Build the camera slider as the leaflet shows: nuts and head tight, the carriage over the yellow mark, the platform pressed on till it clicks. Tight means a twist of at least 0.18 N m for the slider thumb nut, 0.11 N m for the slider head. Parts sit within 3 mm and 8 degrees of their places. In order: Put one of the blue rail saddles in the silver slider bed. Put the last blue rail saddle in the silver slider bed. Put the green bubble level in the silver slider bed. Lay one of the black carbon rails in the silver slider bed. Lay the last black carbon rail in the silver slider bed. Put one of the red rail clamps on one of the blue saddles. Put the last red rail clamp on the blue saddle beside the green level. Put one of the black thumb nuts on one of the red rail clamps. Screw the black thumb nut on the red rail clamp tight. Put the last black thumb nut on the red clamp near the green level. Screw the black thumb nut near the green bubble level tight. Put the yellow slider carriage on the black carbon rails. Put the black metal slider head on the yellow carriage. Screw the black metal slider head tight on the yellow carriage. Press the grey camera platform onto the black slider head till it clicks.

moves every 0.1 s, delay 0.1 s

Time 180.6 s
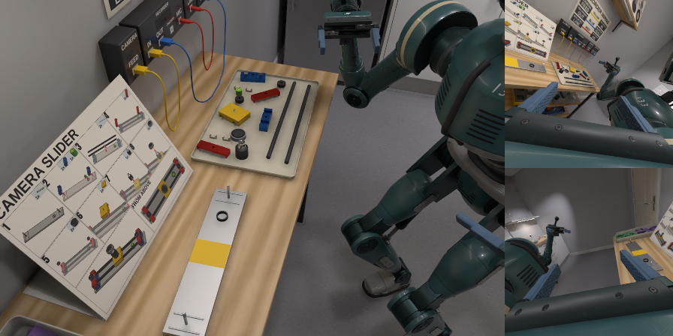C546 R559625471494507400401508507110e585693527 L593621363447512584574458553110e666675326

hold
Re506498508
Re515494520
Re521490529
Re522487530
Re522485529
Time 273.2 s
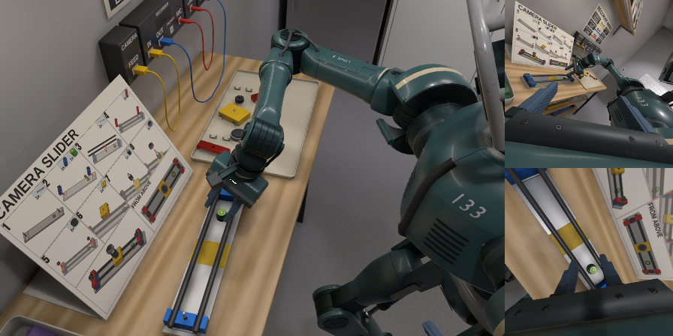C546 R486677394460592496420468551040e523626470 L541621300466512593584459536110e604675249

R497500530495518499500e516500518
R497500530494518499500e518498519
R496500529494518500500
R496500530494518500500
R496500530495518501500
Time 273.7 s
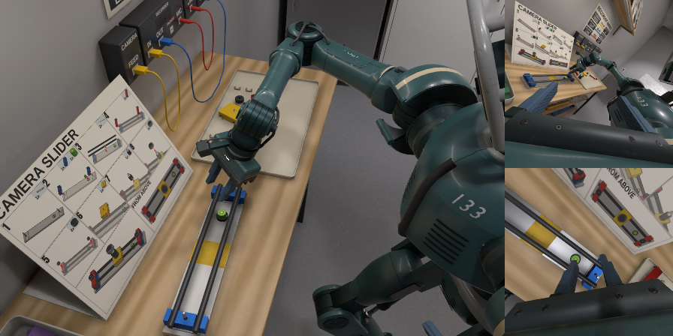C546 R484677410461592499441476577040e532626480 L541621300466512593584459536110e604675249

R496500531495518501500
R496500530495518501500
R496500530494518502500
R496500531495518502500
R497500531495518503500
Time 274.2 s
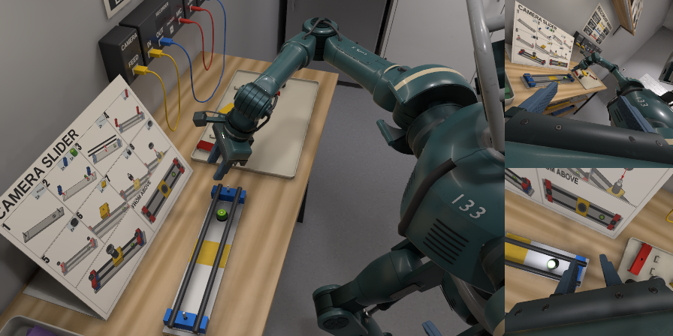C546 R481677425460591502470484594040e542628488 L541621300466512593584459536110e604675249

R496500531495518503500
R496500531495518503500
R496500532496518504500
R496500532496518504500
R496500532496518504500
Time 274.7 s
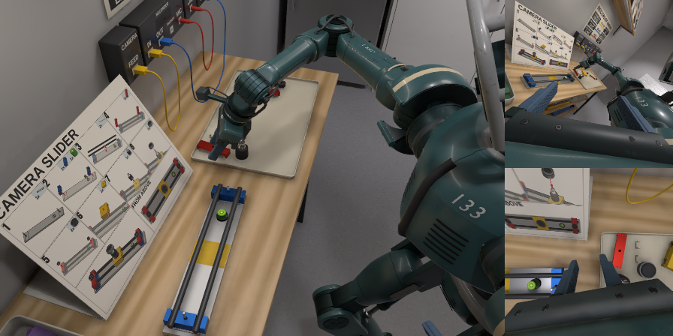C546 R479677441456590508502492600040e552629494 L541621300466512593584459536110e604675249

R496500532497518505500
R497500531498518505500
R497500529498516505500
R497502523498512503500
R498503517499509502500
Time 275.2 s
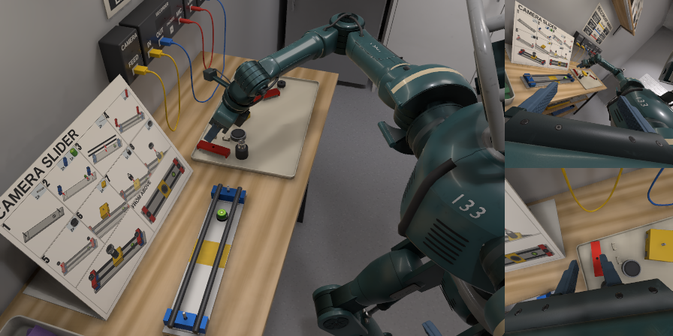C546 R477677457453587517533499594040e559629497 L541621300466512593584459536110e604675249

R499502508500505501500
R500501503500502501500
hold
hold
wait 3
R500509500
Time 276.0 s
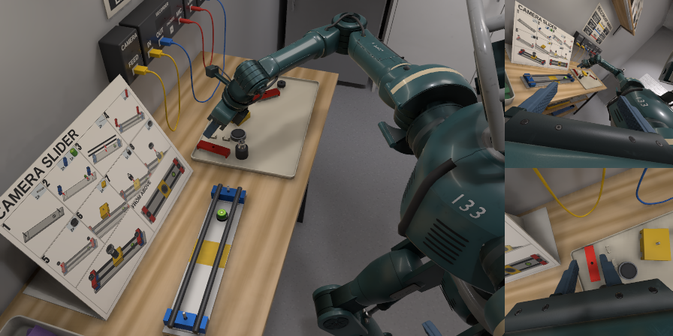C546 R476678460453586519539500592040e561629497 L541621300466512593584459536110e604675249

R500519500
R501526500501499500500
R500526500
R501524500
R500521500
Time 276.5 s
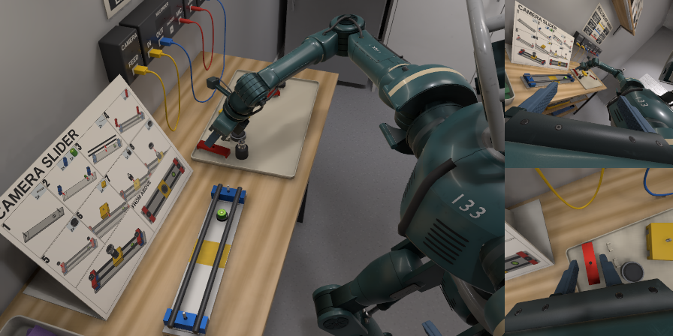C546 R476687460453586520538500592040e560630497 L541621300466512593584459536110e604675249

R500515500
R500511500
R500506500
hold
hold
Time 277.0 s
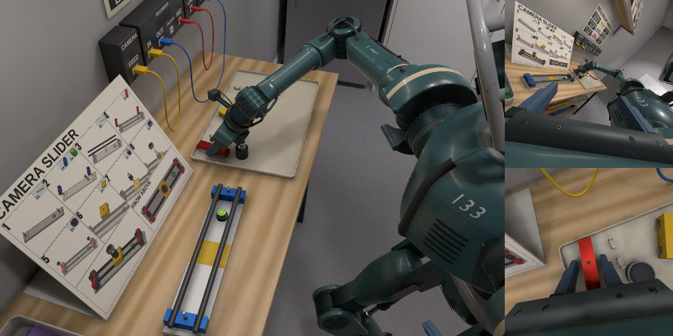C546 R476694460453586520538500592040e559632497 L541621300466512593584459536110e604675249

R500499500500500500460
hold
hold
hold
hold
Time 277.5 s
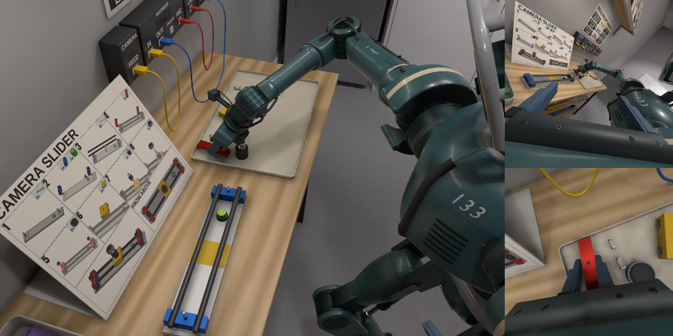C546 R476694460453586520538500592023e559632497 L541621300466512593584459536110e604675249

hold
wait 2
R500487500
R500474499
R500466493
R500466486e494493499
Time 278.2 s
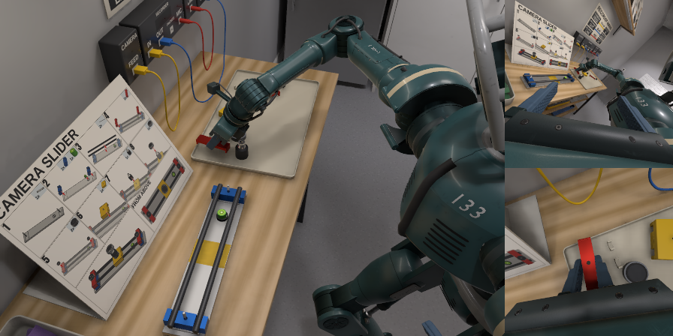C546 R476688460453586520538500592023e560631497 L541621300466512593584459536110e604675249

R501473472500499500500e485494496
R502480459500498500500e475495491
R502490449500497499500
R502495443500497500500
R503500442500497500500
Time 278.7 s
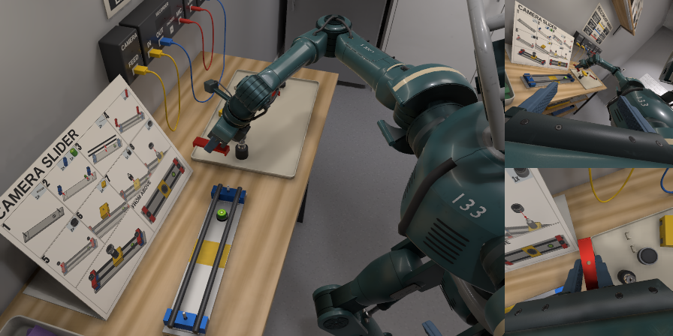C546 R477677444452586518536500593023e551628493 L541621300466512593584459536110e604675249

R503501441500497500500
R502500441499496500500e459500467
R502500440499496500500e460497464
R503500442500497500500
R503500442500497500500
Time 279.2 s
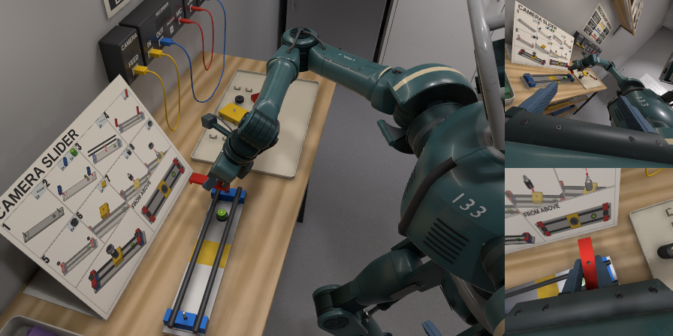C546 R480677414451586515530500595023e530629477 L541621300466512593584459536110e604675249

R503500441499497500500
R503500441499497500500
R503500441500497500500
R503500441500496501500e479498446
R503500442500496501500
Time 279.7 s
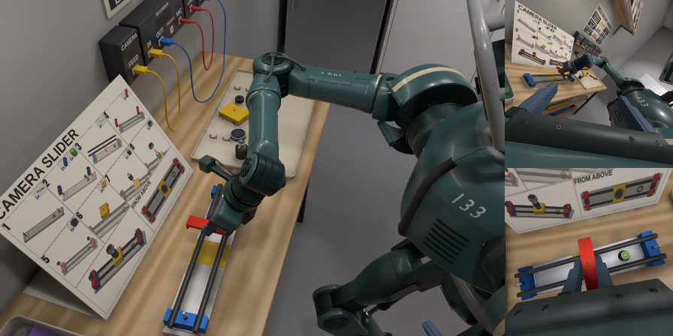C546 R482677381451586513525499597023e514630452 L541621300466512593584459536110e604675249

R503500442500497500500
R503501443499497500500
R503504447499497500500
R502507459
R501509473500498501500
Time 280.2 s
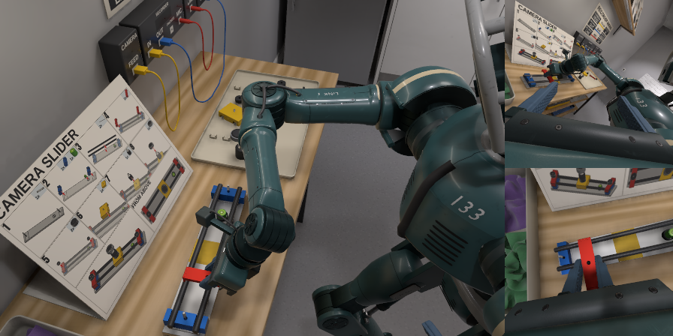C546 R484678352451586510520500598023e508630424 L541621300466512593584459536110e604675248

R501507487
R500502495
hold
hold
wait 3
R494501496
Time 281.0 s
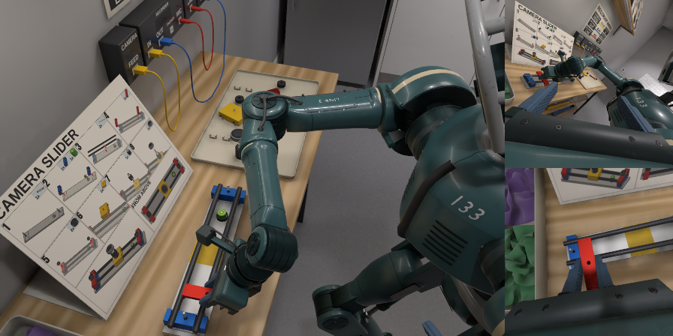C546 R485680347450586509518500598023e509632417 L541621300466512593584459536110e604675248

R486501492
R481502488
R481502488500500500500
R483502489
R487501491
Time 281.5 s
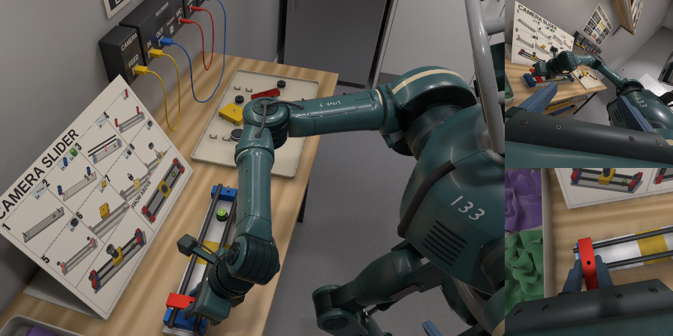C546 R478681342450586510518500598023e509632413 L541621300466512593584459536110e604675248

R492500495
hold
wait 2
R500500500
R500502500
R500504500
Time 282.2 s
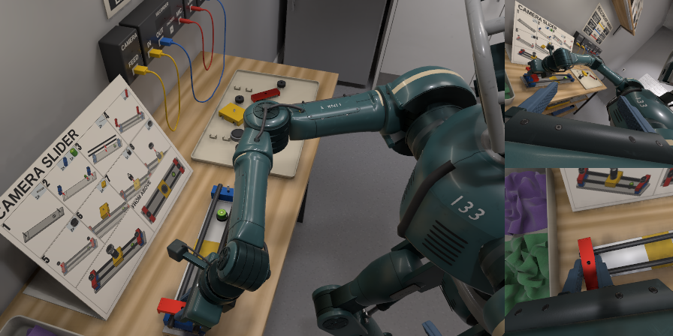C546 R474681340450586509518500598023e510632410 L541621300466512593584459536110e604675248

R500505500
R500505500
R500505500
R500505500
R500506500
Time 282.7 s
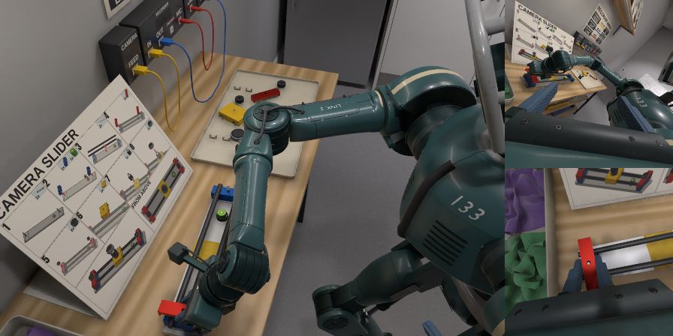C546 R474684340450586509518500598023e510633410 L541621300466512593584459536110e604675248

R500506500
R500505500
R500505500
R500505500
R500505500
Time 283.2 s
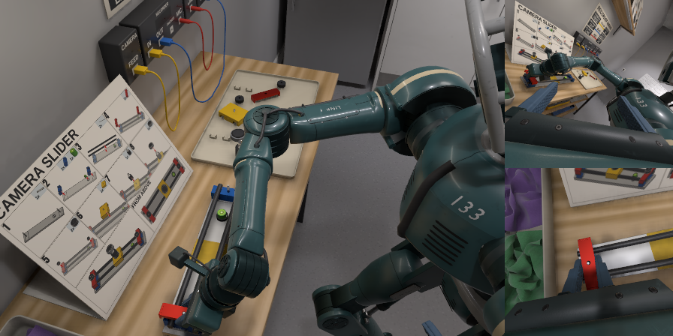C546 R474686340450586509518500598023e510635410 L541621300466512593584459536110e604675248

R500505500
R500507500
R500500500
hold
hold
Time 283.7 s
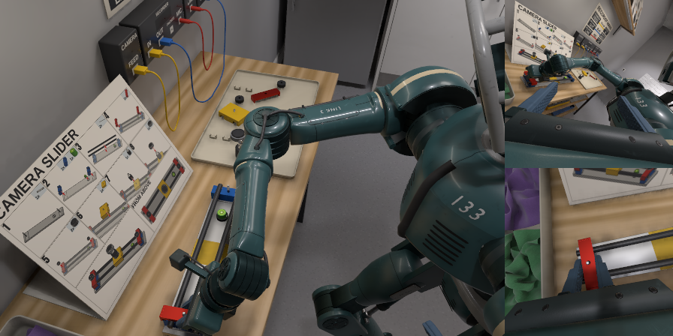C546 R474688340450586509518500598023e510635410 L541621300466512593584459536110e604675248

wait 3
R500500500
R500502500
R500504500
R500504500
R500504500
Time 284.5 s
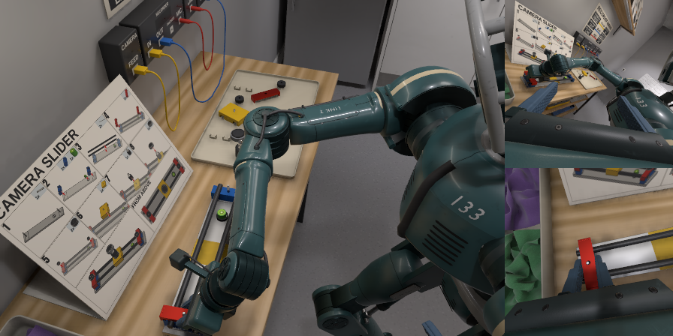C546 R474688340450586509518500598023e510635410 L541621300466512593584459536110e604675248

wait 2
R500505500
hold
R499504501
R500504501
hold
R501505500
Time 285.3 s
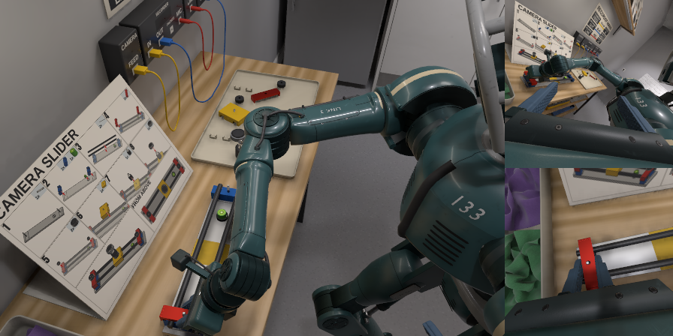C546 R474688340449585509518500598023e510636410 L541621300466512593584459536110e604675248

hold
R500504500
R500504499
hold
R499505499
hold
R498504500
R499504501
R499504502
hold
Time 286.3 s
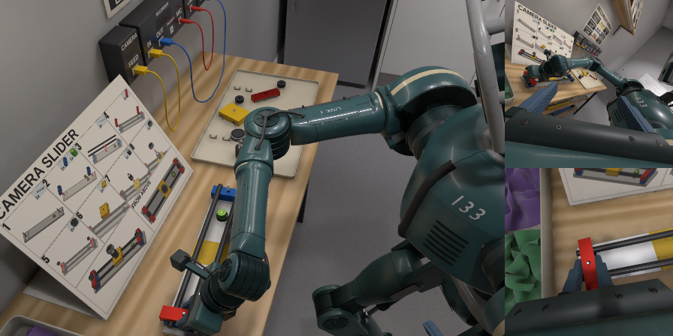C546 R474688340449586509519500598023e510636409 L541621300466512593584459536110e604675248

R499505503
R500505504
hold
R501504503
R501505503
R502505504
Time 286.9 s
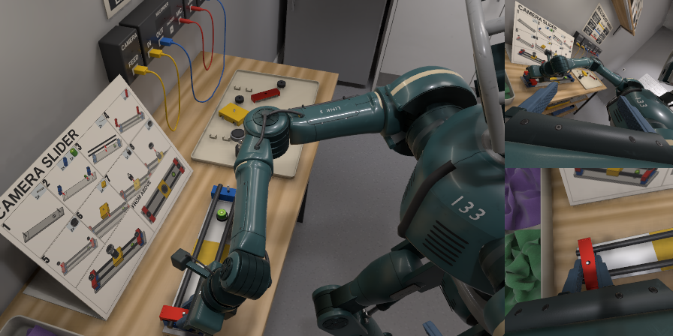C546 R474688340449585509518501598023e510636410 L541621300466512593584459536110e604675248

R502505503
R502505502
R502505501
hold
R502505500
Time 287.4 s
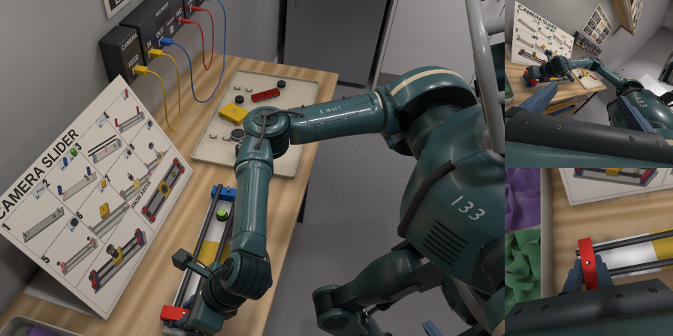C546 R474688340448585509518501598023e510636410 L541621300466512593584459536110e603675248

R502505499
R501505498
hold
R500505498
R499505497
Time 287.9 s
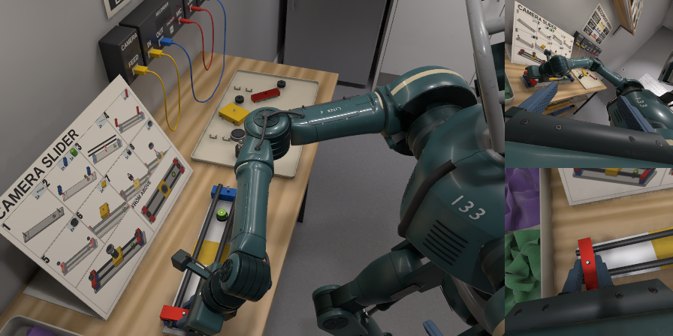C546 R474688340449585510519500598023e510636409 L541621301466512593584459536110e604675248

R498504497
R498504499
hold
R497504500
R496504501
R495504501
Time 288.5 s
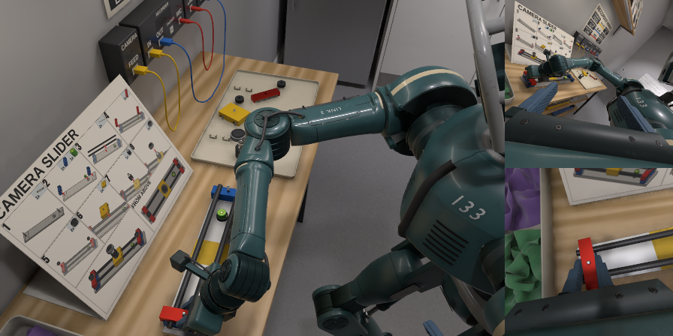C546 R474688340449586510519500598023e510636409 L541621301466512593584459536110e604675248

R495504502
R495504504
R496504504
R498505504
R499504503501502500500
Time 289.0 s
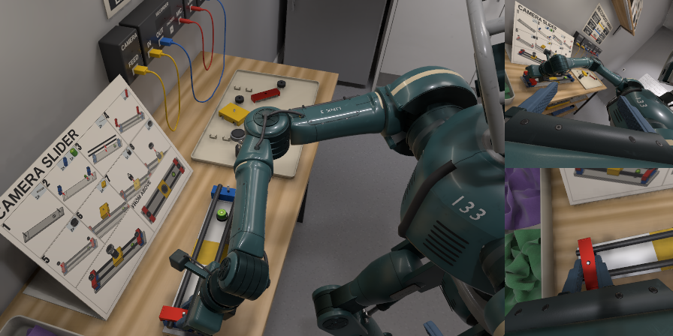C546 R474688340450586509518500598023e510636410 L541621300466512593584459536110e604675248

R500504503
R501505502501501499500
R501505502500499499500
R501505501
hold
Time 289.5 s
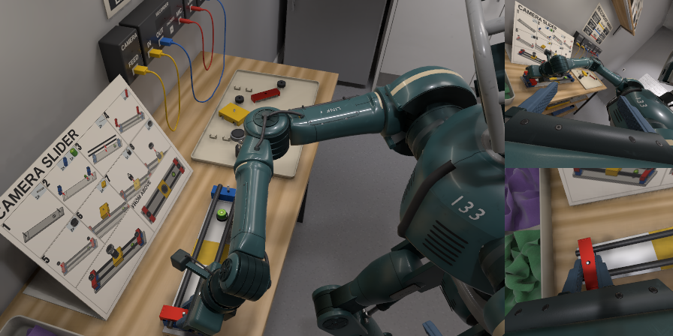C546 R474688340449585509519501598023e510636410 L541621300466512593584459536110e603675248

R502505502
hold
hold
R503504502
R504505502
R504505502501500498500
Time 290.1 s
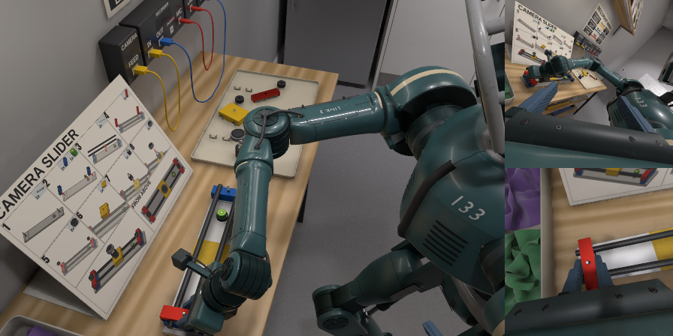C546 R474688340449585509518501598023e510636410 L541621300466512593584459536110e604675248

R505505502
R507505502
R507505501
R505505500501500498500
R503505499501500499500
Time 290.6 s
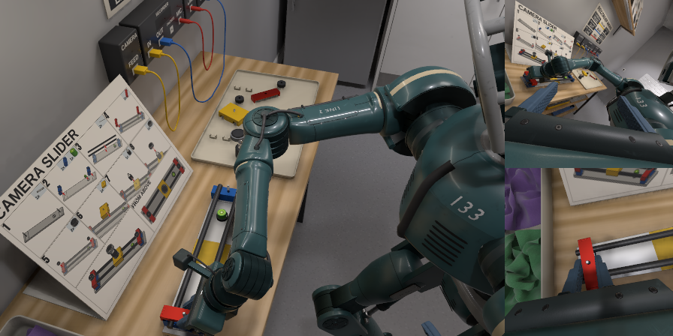C546 R475688340448585509518501598023e510636410 L540621300466512593584458536110e603675248

R502505499500500500500
R501504498500499500500
R500502498
R499501499
hold
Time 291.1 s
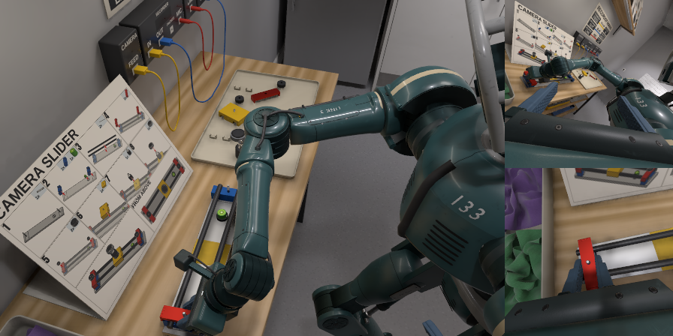C546 R475688340447585509517501598023e510636410 L541621301466512593584459536110e604675248

R498502500
R498503497
R498504495
R498504494
R497504494
